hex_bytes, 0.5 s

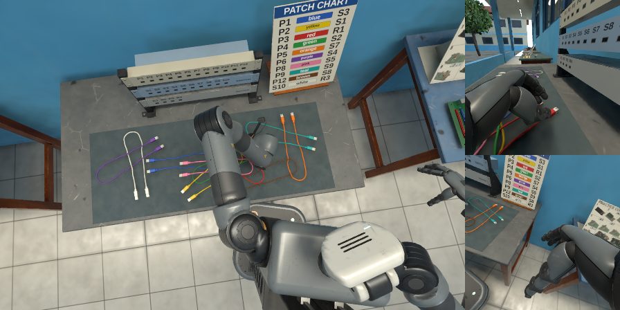R 677 972 101, -30 95 -4, -6 2 100, 96, tips 17 -13 122, 29 106 123, 6 107 125, -18 107 121. L -43 1131 361, -40 72 57, 92 29 28, 19, tips 17 -29 124, 25 -64 125, 6 -65 125, -13 -40 67. Base. Camera 1196, 0 98 21, 100 0 0

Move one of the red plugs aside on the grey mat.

8008008008008008000008008008008008008008008008008008008008157EC88A7FE7F97EFCB5800800800800800800800800800800800800800800800
